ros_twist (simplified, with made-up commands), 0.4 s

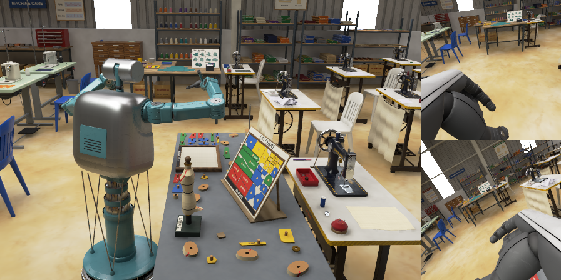R 570 -153 400, 0 94 -34, 100 0 0, 47, tips 15 4 125, 15 89 126, 6 43 74. L 538 371 283, 45 -34 -82, -64 -76 -3, 18, tips 15 -24 124, 15 -70 125, 7 -43 74. Base. Camera -1410 -1343 854, 83 44 -33, 47 -88 1

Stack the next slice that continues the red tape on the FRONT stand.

right_twist: {linear: {x: 0.000, y: 0.001, z: 0.004}, angular: {x: -0.03, y: -0.01, z: 0.00}}
right_gripper: {position: 0.053}
right_thumb: {thumb_x: 0.000, thumb_y: -0.017, thumb_z: 0.000}
right_index: {index_x: 0.000, index_y: 0.018, index_z: 0.000}
right_middle: {middle_x: 0.000, middle_y: 0.000, middle_z: 0.000}
left_twist: {linear: {x: -0.005, y: 0.000, z: 0.005}, angular: {x: 0.00, y: 0.00, z: 0.00}}
left_gripper: {position: 0.018}
left_thumb: {thumb_x: 0.000, thumb_y: 0.000, thumb_z: 0.000}
left_index: {index_x: 0.000, index_y: 0.000, index_z: 0.000}
left_middle: {middle_x: 0.000, middle_y: 0.000, middle_z: 0.000}
cmd_vel: {linear: {x: 0.000, y: 0.000}, angular: {z: 0.000}}
